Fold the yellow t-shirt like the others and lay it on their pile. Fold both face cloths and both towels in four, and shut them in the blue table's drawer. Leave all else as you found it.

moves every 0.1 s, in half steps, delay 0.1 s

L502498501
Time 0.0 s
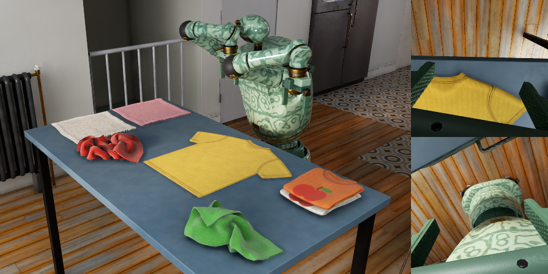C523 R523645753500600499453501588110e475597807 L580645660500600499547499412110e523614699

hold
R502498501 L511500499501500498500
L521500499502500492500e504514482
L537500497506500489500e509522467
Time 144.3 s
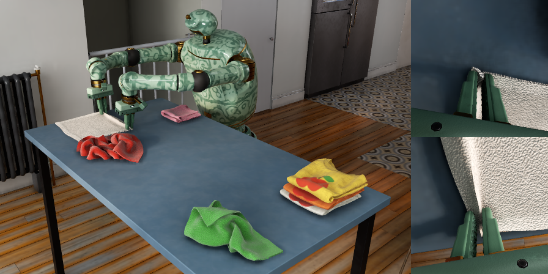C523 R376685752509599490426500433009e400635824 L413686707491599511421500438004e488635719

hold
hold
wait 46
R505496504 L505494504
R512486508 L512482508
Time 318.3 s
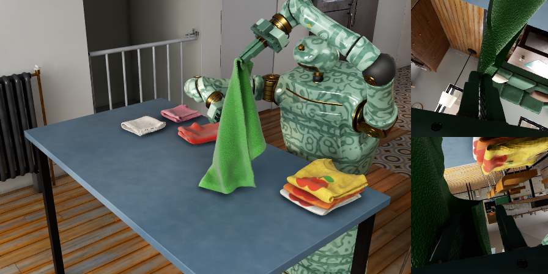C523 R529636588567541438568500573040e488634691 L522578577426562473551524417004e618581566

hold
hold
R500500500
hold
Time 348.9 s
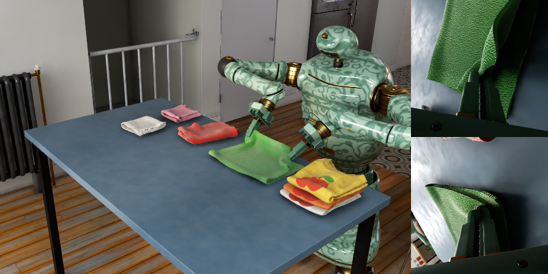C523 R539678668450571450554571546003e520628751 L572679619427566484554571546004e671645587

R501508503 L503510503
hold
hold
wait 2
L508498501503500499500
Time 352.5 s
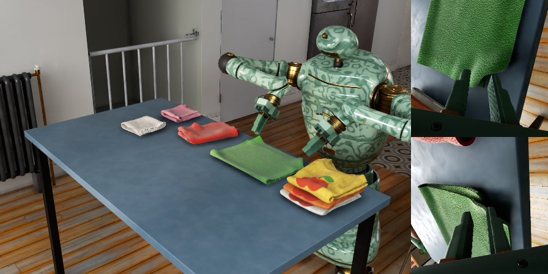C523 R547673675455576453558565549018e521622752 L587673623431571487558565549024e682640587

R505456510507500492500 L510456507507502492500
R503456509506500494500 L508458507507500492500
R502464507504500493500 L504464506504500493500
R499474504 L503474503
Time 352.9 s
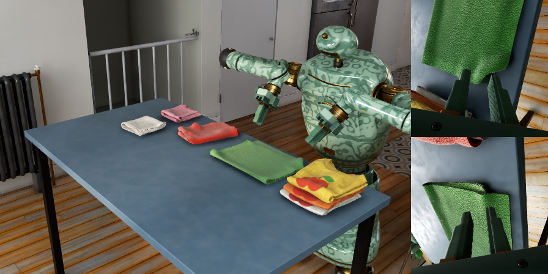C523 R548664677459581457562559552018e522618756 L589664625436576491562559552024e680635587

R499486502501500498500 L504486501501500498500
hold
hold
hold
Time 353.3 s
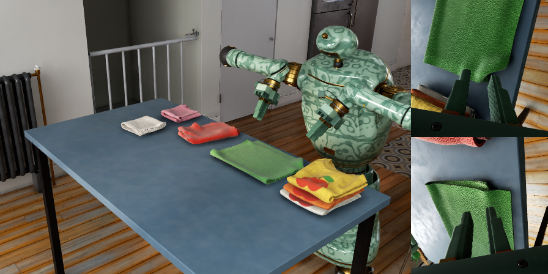C523 R548661677461582457563557553018e522617756 L589661625437577491563558553024e680634587

hold
B503500500
B506501500
B509501500
L500500500 B512501500
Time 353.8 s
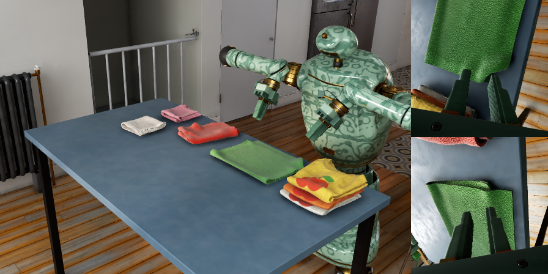C523 R547661677461582457563558552018e522617755 L589661624437577491563558552024e679634586

B515501500
B516502500
B518502500
B520502500
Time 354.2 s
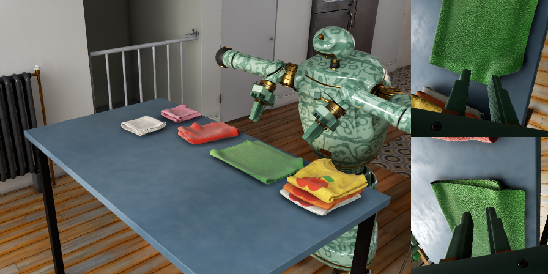C523 R542662672461582457563557553018e516617750 L584662619437577491563558553024e674634580

B521502500
B521502500
B521502500
B521502500
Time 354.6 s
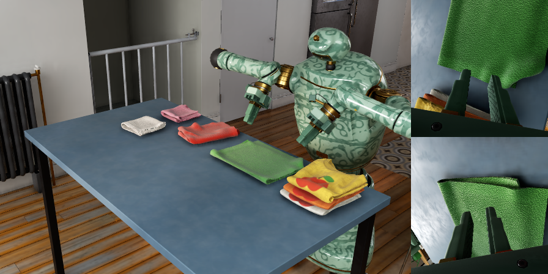C523 R536662665461582457563558553018e510617743 L577662613437577491563558553024e667634574

B520502500
B519502501
B517501501
B514501500
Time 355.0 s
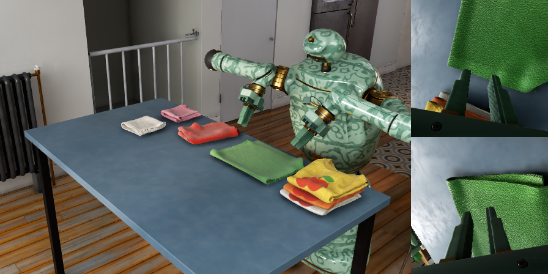C523 R530662659461582457563557553018e504617737 L572662606437577491563558553024e662634568

B512501500
B509501500
B506501500
B503500500
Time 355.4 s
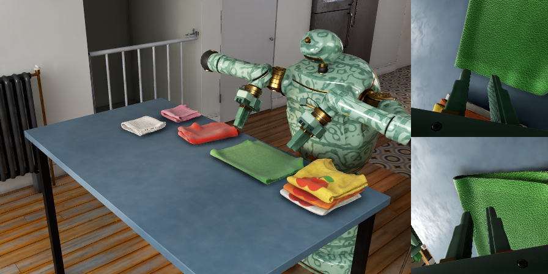C523 R526662656461582457563557553018e501617735 L568662603437577491563558553024e659634565

hold
hold
hold
R500498500500500500512 L500500500500500500506
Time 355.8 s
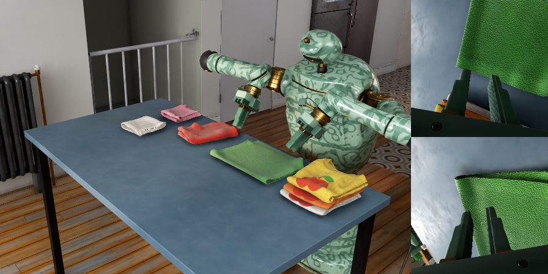C523 R526661655461582457563558553018e501617734 L568661603437577491563558553024e659634565

R492500491504500495500 L490500497502500494500
R485502482507500490500 L479500493504498489500
R476504471511500485500 L464502488506496481500
R469504465512498481500 L456504486508496475500
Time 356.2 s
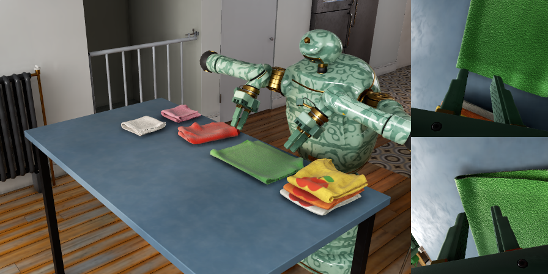C523 R524662653465585461565552555030e500618732 L565662602441581492565553554030e652633565

R467504464515498480500 L457504484509496473500
R471504467515500480500 L461506485509496473500
R476504471515500480500 L466504487509496473500
R477506474516500478500 L470506488509496473500
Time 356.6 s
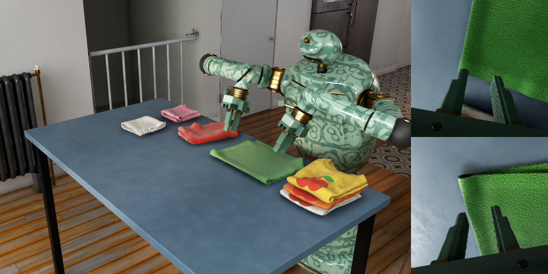C523 R517663645479593471572535560030e500620727 L556663598459591496573535559030e638629567

R476510476516500478500 L471508486509496473500
R476514477515500480500 L471514486509496473500
R475528479517500480500 L471528484510498474500
R476540482517500480500 L473538485510498474500
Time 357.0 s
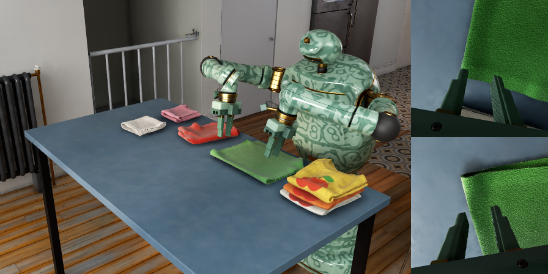C523 R512666640496598483576515563030e501621719 L549666595479598502576515563030e626626571

R483540486513500485500 L481540488507498479500
R493532496509500490500 L489532494504500487500
R500514500504500495500 L498516499502500492500
R502504501
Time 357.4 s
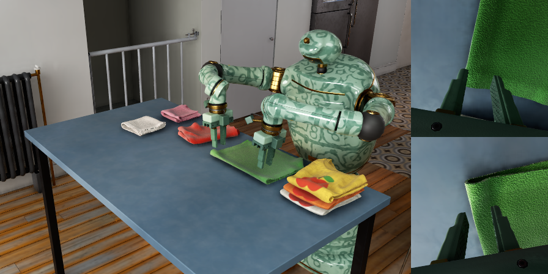C523 R508674637506599492577500564030e502625714 L545674593493599508577500564030e619627573

hold
hold
R503504503 L502506501
R505512504 L503516503
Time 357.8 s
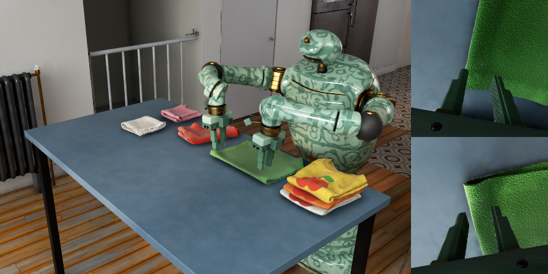C523 R509674637507599492577500564030e502625714 L545674593494599508577500564030e619627573

R508520507 L505524504
R508526507 L505530504
R506530506 L503534503
R501532503 L501534503
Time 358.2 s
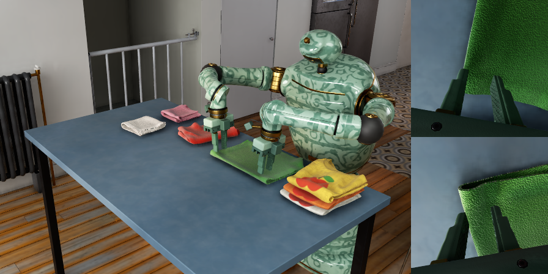C523 R510678638507599492577500564030e501627715 L546679594493599508577500564030e620630573

R501528503 L502526501
R502520501 L502518501
L500508500
R499506502
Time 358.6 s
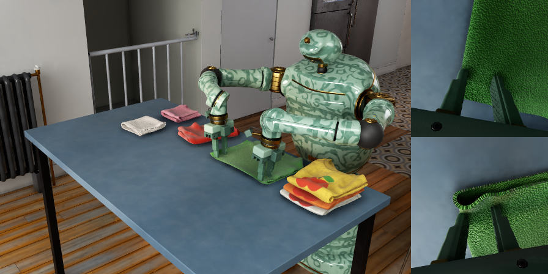C523 R510684638506599492577500564030e501630715 L546685594493599508577500564030e620634572

hold
hold
R496504499500500500490 L496502499500500500490
R495504496500500500490 L495502496500500500490
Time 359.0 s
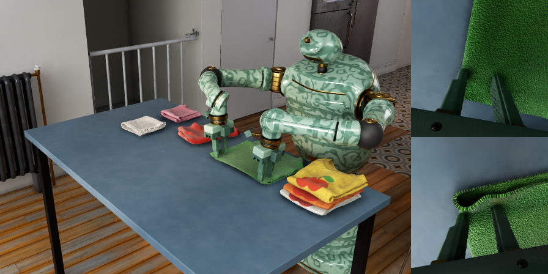C523 R510684638507599492577500564030e501630715 L546685594494599508577500564030e620634572

R495504496
hold
hold
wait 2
R497504497500500500492 L495502496499500502492
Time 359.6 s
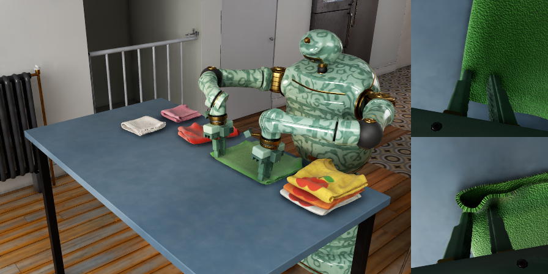C523 R509684638507599492577500564020e501630715 L546685593494599508577500564021e619634573

R493504496 L494502494
hold
R496504499 L497502497
hold
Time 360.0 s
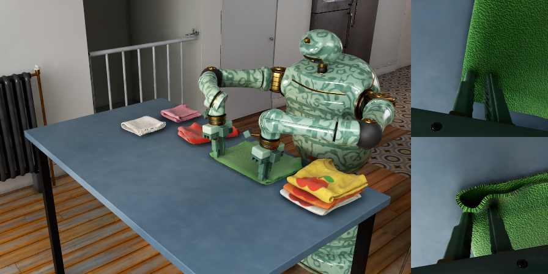C523 R509684637507599492576500564020e501630714 L545685593493599508577500564013e619634573

L498504499
hold
hold
hold
R496504499502500501493 L495502496500500500493
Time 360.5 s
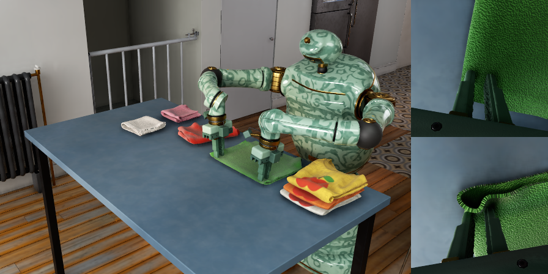C523 R509684637507599491576500564014e501630714 L545685593493599508577500564013e619634573

R493504496502500501493 L493502496500500500493
L495504496500500500495
hold
R498506499500500500500
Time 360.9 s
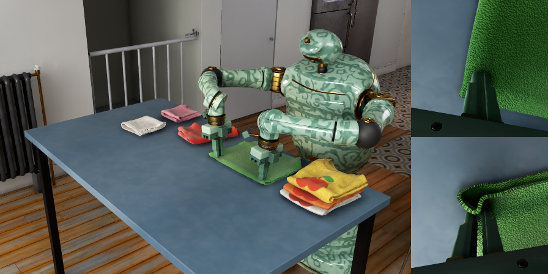C523 R508684636507599492577500564008e501630713 L544685592493599508577500564000e618634573

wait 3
L500488500
L502478501
L503482503
L501492503
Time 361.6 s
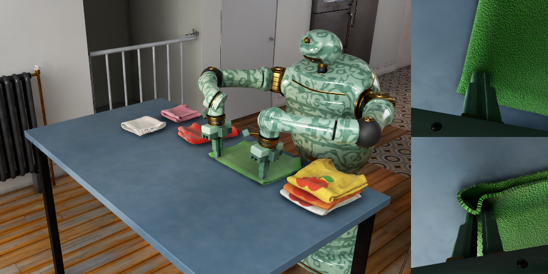C523 R508684636507599492577500564008e501630713 L544683592493599508577500564000e619632573

hold
hold
L505496504501500496540
L510492507504500495500
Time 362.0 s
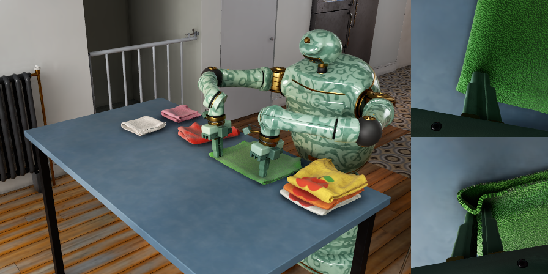C523 R508684636507599492577500564008e501630713 L545682593494599508577499564002e619631573

L508492507
hold
hold
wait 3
L500512500
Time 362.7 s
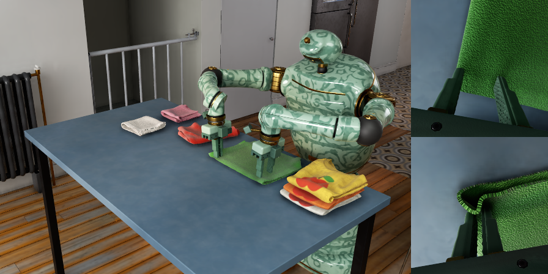C523 R508684636507599492577500564008e501630713 L546681593495599510577498564040e619631573

L500522500
L500524500
L500518500
L500510500
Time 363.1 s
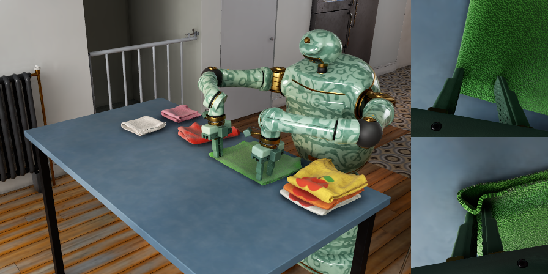C523 R508684636507599492577500564008e501630713 L546685593495599510577497564040e619633573

hold
hold
L495504496500500500490
L491504495
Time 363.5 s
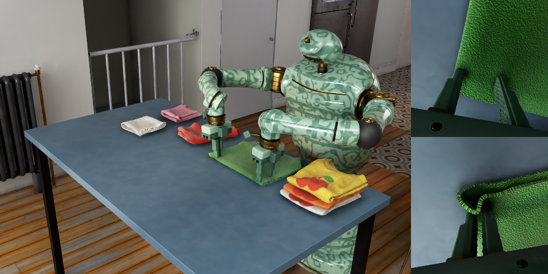C523 R508684636507599492577500564008e501630713 L546685593495599510577498564036e619633573

L493504496500500500497
hold
hold
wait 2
L496504494500500500490
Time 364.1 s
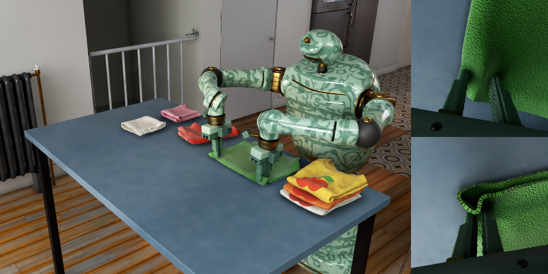C523 R508684636506599492577500564008e501630713 L545685593495599510577497564028e618633573

L492504491
L494504494
hold
hold
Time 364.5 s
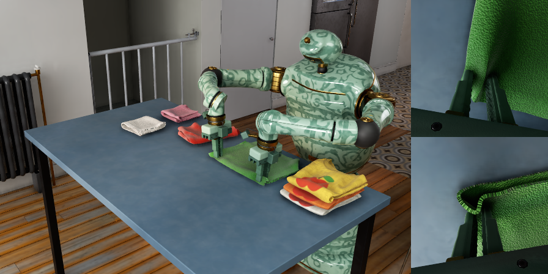C523 R508684636506599492577500564008e501630713 L544685592495599510577497564018e617633574

L494504494498500499491
L490504491498500499491
L494504494500500500495
L497504497500500500495
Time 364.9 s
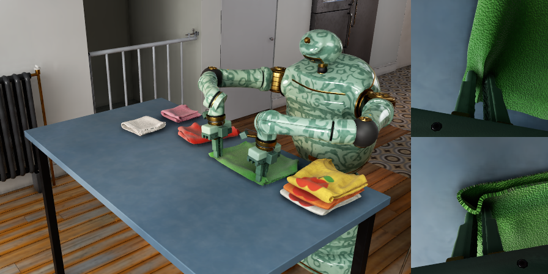C523 R508684636507599492577500564008e501630713 L543685591495599510577497564009e616633574

hold
hold
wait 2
R499494502 L501492498
R499480502 L501478498497500501500
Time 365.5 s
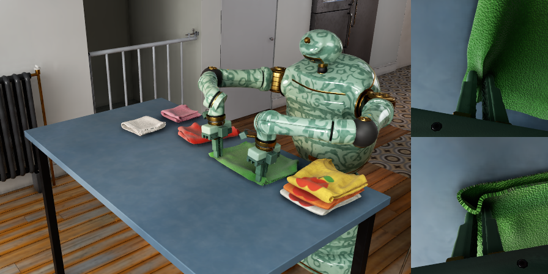C523 R508683636507599492577500564007e501630713 L542685591496599510577497564009e616633574

R499460502 L504460501497500503500
R503446503 L507444504497500503500
R505440504499500502495 L510438507497500503500
R507442504497500501500 L511440510497500503500
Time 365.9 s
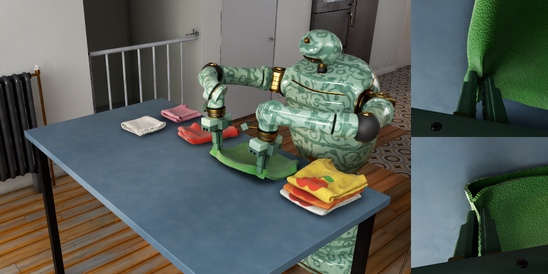C523 R508673637506599492577501564003e502624714 L543674591493599508577500564008e618627574

R508442507497500503500 L513444513497500503500
R513442511 L517444514497500503500
R515444511497500503500 L520444515497500503500
R517448514497500503500 L520446515497500503500
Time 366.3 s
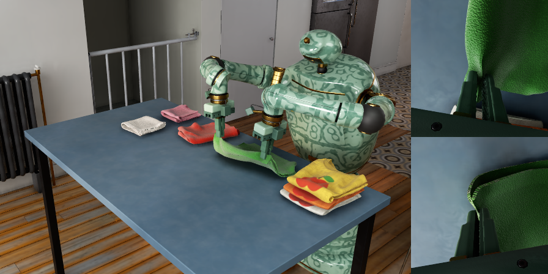C523 R510661639504599489576504564003e503617716 L547662594491599506577504564008e621620574

R513458513 L515458513499500504500
R510468509 L511470512499500502500
R505484504 L506484506
R504494501499500502500
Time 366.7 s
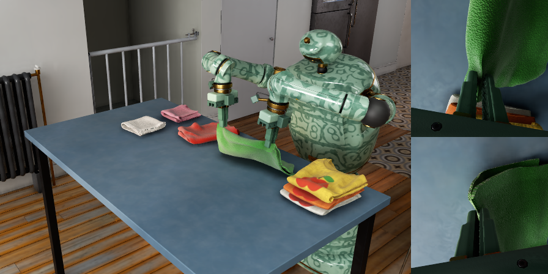C523 R512654641503599489576505564003e504613718 L549655596489599505577505564008e623616574

hold
hold
hold
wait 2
R504488506 L507488504497500501500
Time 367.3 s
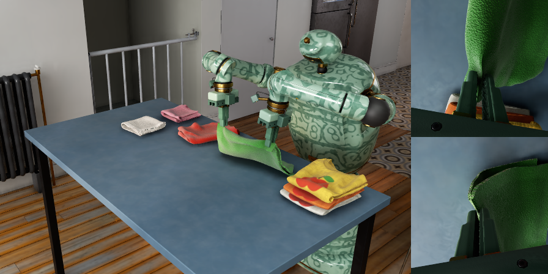C523 R513654640503599489576505564003e504613718 L549655596490599505577505564008e623616574

R511476510497500503500 L513474511497500503500
R520460515496500505500 L521460519496500507500
R527452521496500507500 L526452523496500507500
R532452525494500506500 L529452526494500506500
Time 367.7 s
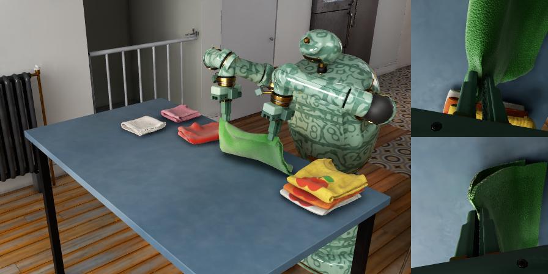C523 R516647643499599486576510564003e505609721 L553648600486599502576509564008e626612574

R533454528494500506500 L533452529494500506500e519482500
R535456528496500505500 L534456530494500506500
R535458528496500505500 L536458531496500507500
R539460529494500506500 L538460533496500507500
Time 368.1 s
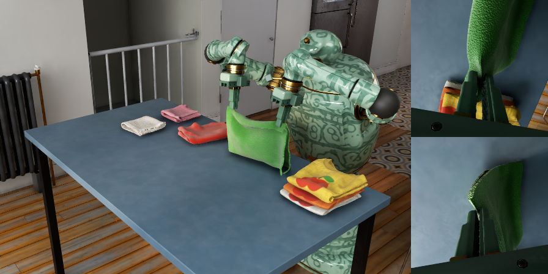C523 R523638649495598482576516564003e506604726 L560639606481598498576516563008e630608574

R540462532 L540464534494500504500
R541464534497500503500 L541466534495500503500
R541468534496500505500 L541468534497500503500
R543470535496500505500 L543468535497500503500
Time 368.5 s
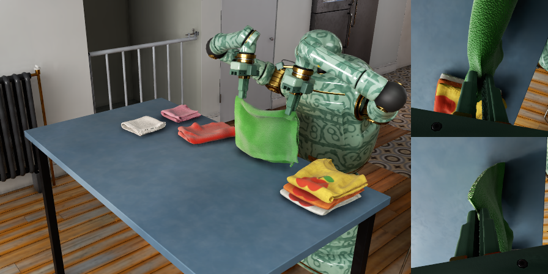C523 R532630656491597478575521563003e508600730 L568631613478597495575521563008e634603575

R545470538497500503500 L545472536496500505500
R544474539497500503500 L545476538
R547480538497500503500 L546480540497500503500
R547488538499500504500 L548488541497500503500
